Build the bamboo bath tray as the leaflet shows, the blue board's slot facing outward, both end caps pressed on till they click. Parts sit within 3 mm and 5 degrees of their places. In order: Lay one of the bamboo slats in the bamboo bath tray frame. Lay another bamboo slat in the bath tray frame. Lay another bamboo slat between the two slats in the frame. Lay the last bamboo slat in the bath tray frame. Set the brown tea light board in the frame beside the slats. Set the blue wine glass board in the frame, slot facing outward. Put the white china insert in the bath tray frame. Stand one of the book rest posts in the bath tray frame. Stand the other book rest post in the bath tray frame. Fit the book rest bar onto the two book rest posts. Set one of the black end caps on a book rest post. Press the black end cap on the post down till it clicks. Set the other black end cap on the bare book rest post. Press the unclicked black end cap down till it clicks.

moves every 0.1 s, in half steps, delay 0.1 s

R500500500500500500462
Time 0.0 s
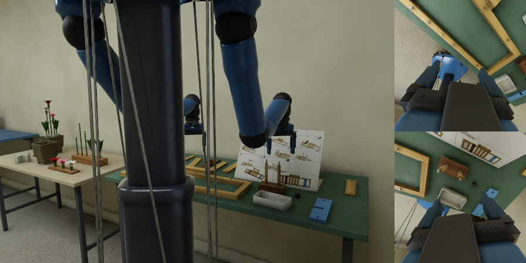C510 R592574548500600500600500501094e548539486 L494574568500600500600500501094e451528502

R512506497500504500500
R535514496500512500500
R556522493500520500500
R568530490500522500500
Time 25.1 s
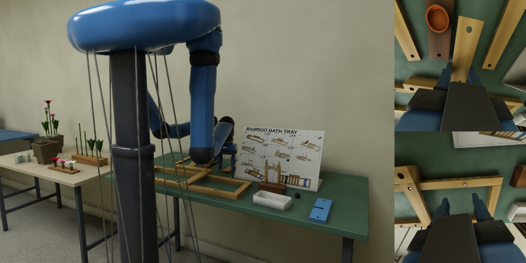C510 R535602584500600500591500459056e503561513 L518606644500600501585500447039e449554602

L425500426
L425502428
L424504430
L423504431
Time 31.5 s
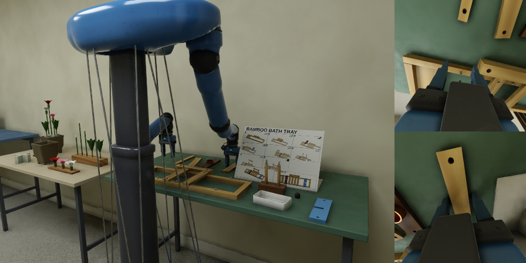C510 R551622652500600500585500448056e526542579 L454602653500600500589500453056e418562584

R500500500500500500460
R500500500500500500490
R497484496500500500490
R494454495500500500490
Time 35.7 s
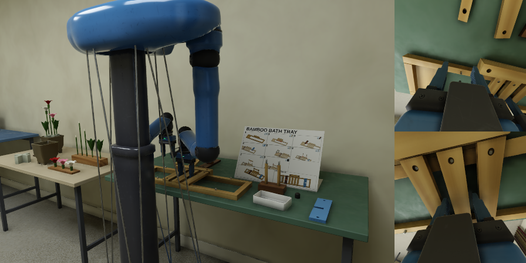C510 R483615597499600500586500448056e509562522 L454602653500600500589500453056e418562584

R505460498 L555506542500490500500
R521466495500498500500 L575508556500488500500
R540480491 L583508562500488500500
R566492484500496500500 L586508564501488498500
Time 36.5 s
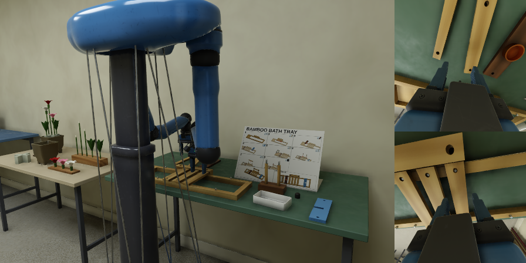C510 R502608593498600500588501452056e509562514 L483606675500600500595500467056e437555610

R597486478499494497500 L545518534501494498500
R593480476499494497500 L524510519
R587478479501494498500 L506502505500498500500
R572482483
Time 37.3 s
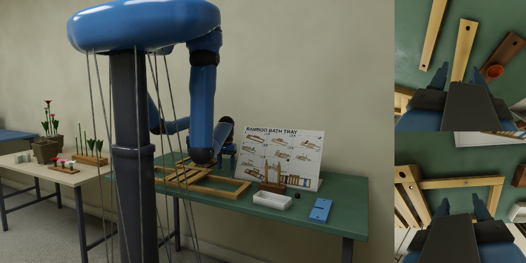C510 R534602584499600501591501459056e503561513 L493609682500600500596500473056e445549619

hold
hold
hold
L502522501
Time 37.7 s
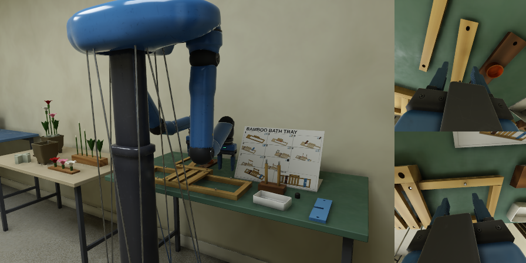C510 R535602584499600500591501459056e503561513 L493609682500600500596500473056e445549619

L502544501501502498500
L503546499
L500540500
L500532500502500501500
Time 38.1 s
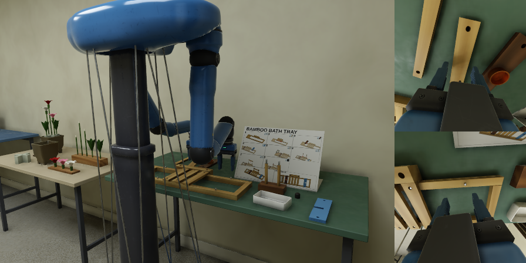C510 R535602584500600500591501459056e503561513 L494618682500600500596500472056e445549619

L498522499
L501512498
hold
hold
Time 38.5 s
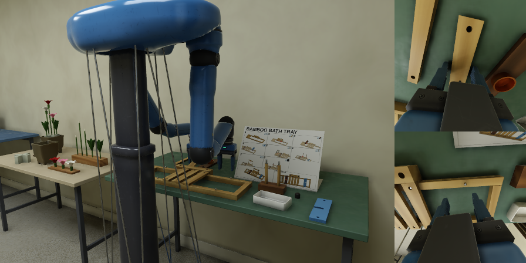C510 R535602584500600500591501459056e503561513 L494622682500600501596500472056e446549620

hold
L498498499500500500460
L498498499500500500460
L500500500500500500460
L500500500500500500460
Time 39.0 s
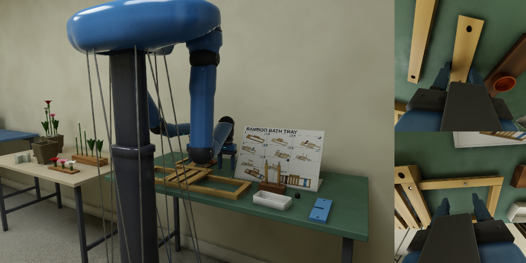C510 R535602584500600500591501459056e503561513 L494622682500600501596500472041e446549619

L500500500500500500490
L500500500500500500490
L498484499500502500490
L497456496
L491440482500504500500
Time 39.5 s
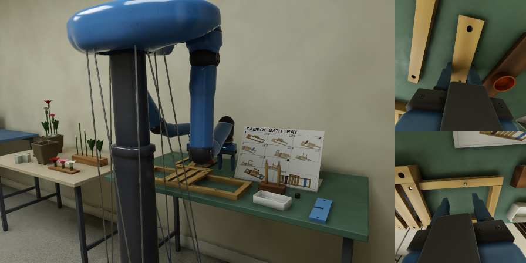C510 R535602584499600500591501459056e503561513 L494621682500600501596500471039e445549619

L479442462500506500500
L466454440499508502500
L456468424497508501500
L451482415497508501500
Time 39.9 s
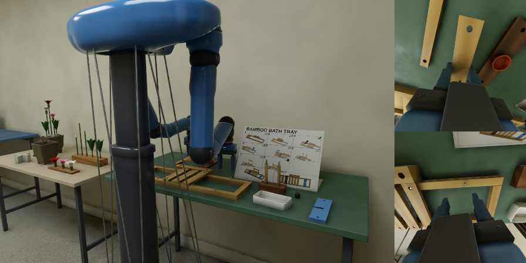C510 R535602584499600500591501459056e503561513 L489609675500600501595500467039e440554611

L452492410500508500500
L452496410500508500500
L450500409497510501500
L450502409497510501500
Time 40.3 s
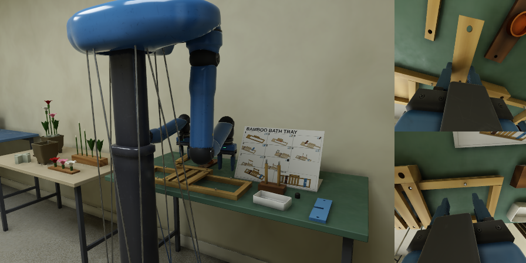C510 R535602584499600500591501459056e503561513 L479606656501600501592500462039e427561595

L452504410499508502500
L452504410499508502500
L452502408498510499500
L455500412498508499500
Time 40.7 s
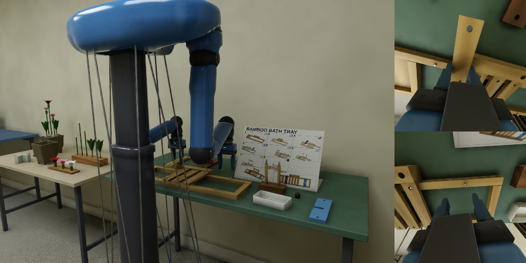C510 R535602584499600500591501459056e503561513 L468607636500600501590500456039e413562578

L457498417500508500500
L464498430499508502500
L473502443497506501500
L484502465498504499500
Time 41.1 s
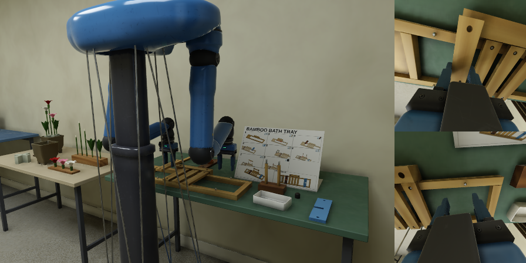C510 R535602584500600500591501459056e503561513 L458606618500600500586500450039e398559566

L494500486
L499500497
hold
hold
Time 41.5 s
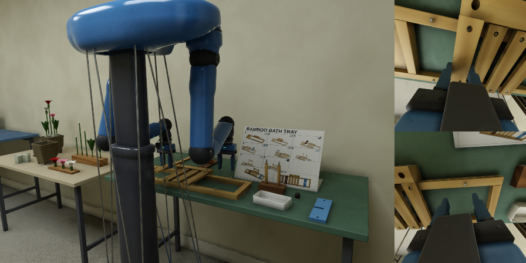C510 R535602584500600500591501459056e503561513 L456607613500600500586500448039e394557564

L503516499
L503532499502500501500
L502532501
L500526500
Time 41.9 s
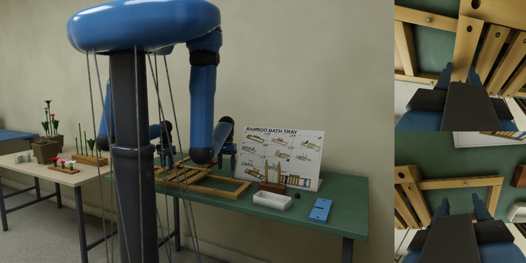C510 R535602584500600500591501459056e503561513 L456610613500600500586500448039e394557564

L500522500
L500518500
L500510500
hold
